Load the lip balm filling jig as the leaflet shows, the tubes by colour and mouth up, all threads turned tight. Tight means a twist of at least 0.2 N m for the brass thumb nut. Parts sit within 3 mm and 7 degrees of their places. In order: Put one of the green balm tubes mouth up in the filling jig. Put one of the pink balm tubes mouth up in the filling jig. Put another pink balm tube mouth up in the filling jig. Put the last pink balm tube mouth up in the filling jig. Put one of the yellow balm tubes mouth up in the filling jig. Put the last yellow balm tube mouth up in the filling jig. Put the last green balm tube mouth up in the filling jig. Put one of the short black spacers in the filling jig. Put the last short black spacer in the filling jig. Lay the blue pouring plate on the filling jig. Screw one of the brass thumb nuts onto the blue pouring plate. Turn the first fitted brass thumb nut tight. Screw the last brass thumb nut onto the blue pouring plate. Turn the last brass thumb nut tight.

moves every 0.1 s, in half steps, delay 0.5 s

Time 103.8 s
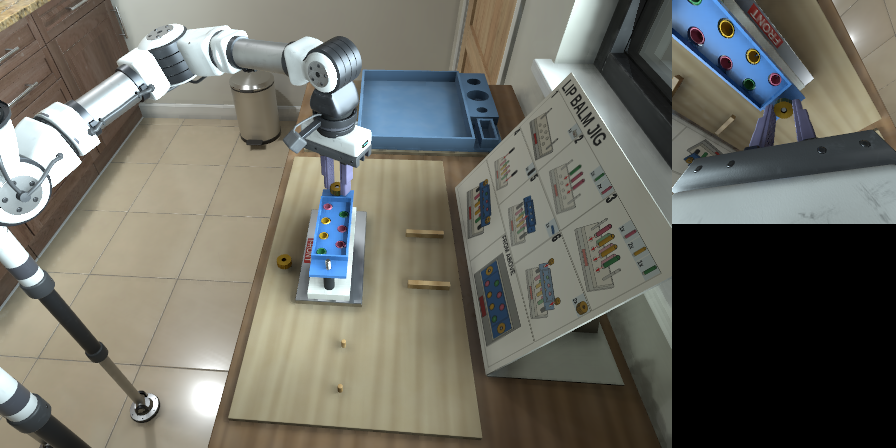C544 R500628403501600500424500565024e425585451

R501502498500544500500
R501502498498496500500
R501502498498454500500e496476499
R500500500500420500500e491458498
R498498500500400500500
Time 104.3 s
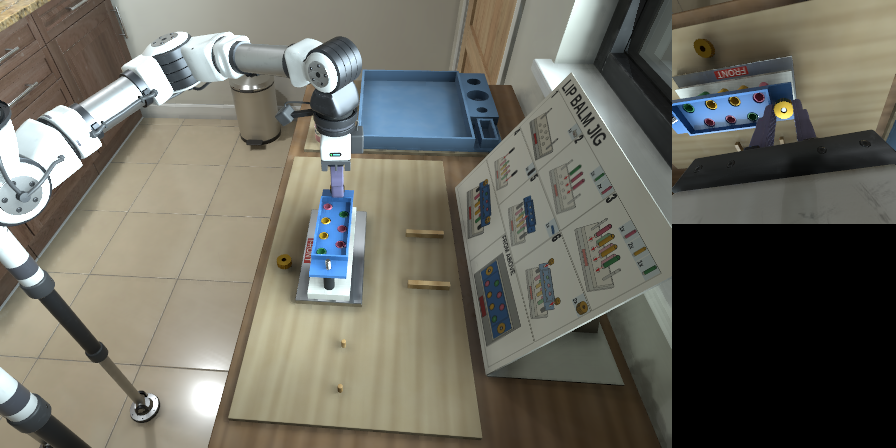C544 R500628403501600500511500599024e426589451

R498500500500392500500
R500502500500390500500
R500502500500390500500
R500498500498390500500
R500498500498390500500
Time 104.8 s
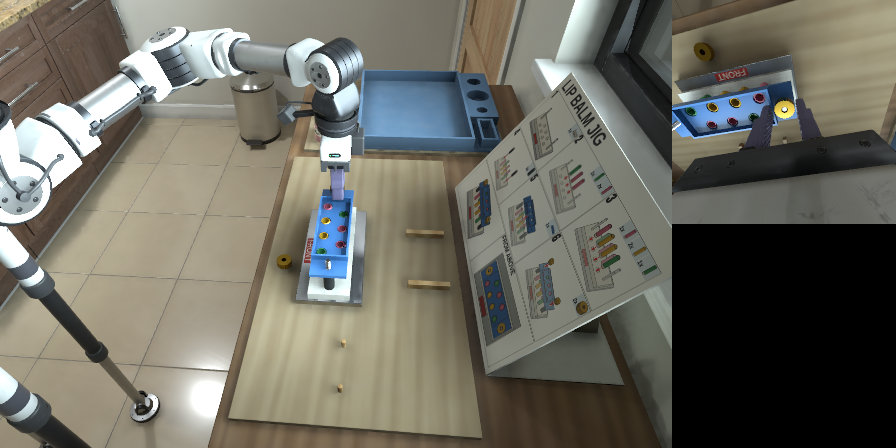C544 R501628402501600500498500600032e425585451

R500500500500390500500
R500500500500390500500e498488499
R500500500498390500500
R500500502498390500500
R500500502500390500500
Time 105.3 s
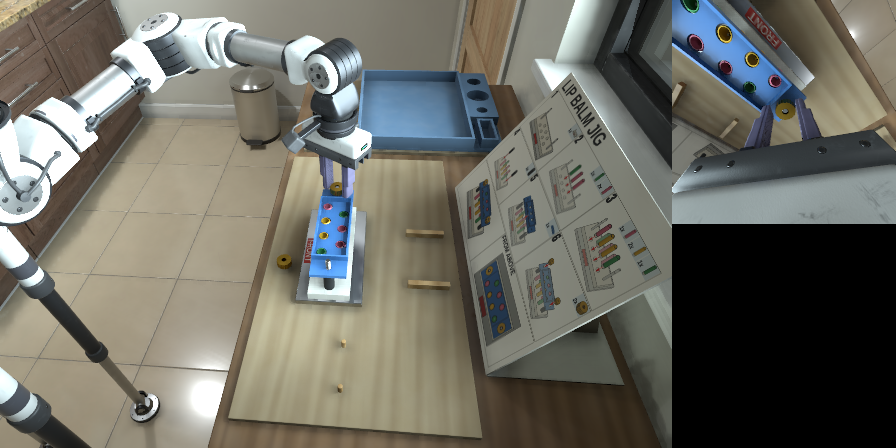C544 R500628402501600500415501553032e423580450

R500500500500390500500
R500500498500390500500
R500500500500390500500e497484495
R500500500500390500500e500496498
R500500500498390500500e503512503
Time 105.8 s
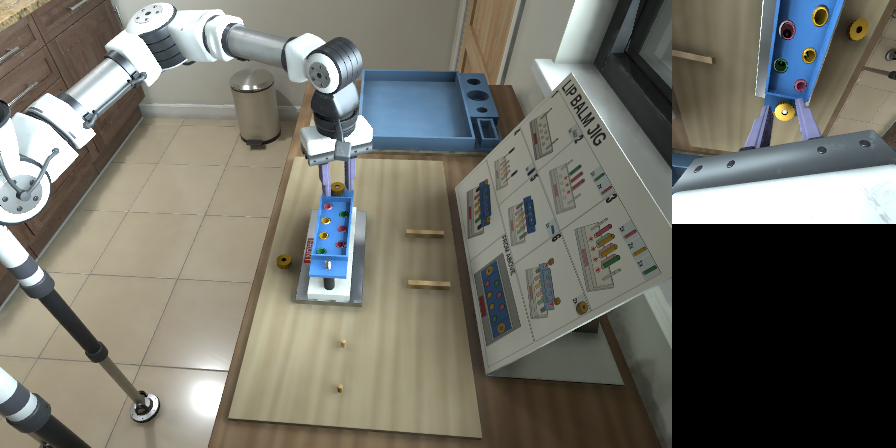C544 R500628402501600499410500457032e423575449

R500500500498390500500
R500502500500390500500e500494498
R500500500500390502500e502508501
R500500500500392502500
R500500502500390500500e500502500
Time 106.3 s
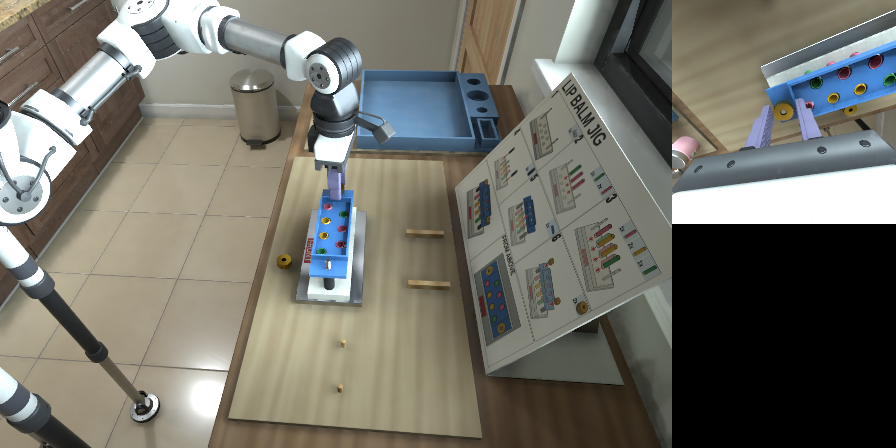C544 R500628402501600500487500401032e422571448

R500498500500390500500e499504502
R500500500500390500500
R500500500500390500500e499488496
R500500498500396500488e500506502
R500500500500422500500
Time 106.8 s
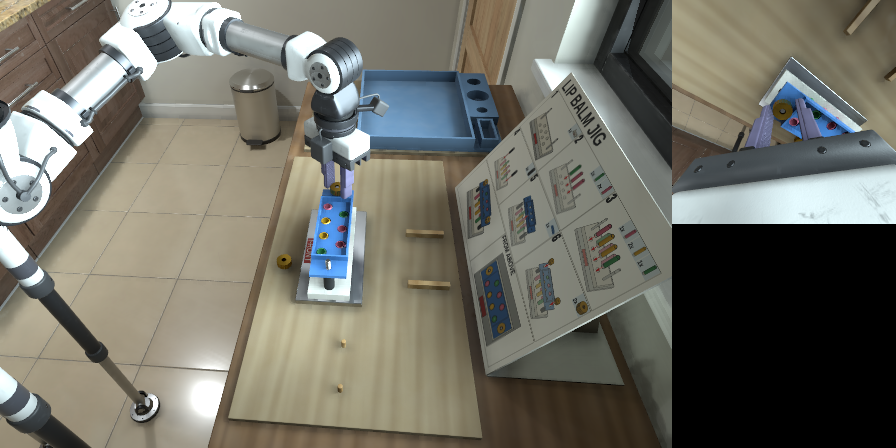C544 R500628402500600500576500435032e422571448

R500502500500452500500
R500500500500478500500
hold
R500500500500498500500
R500500500500500500493
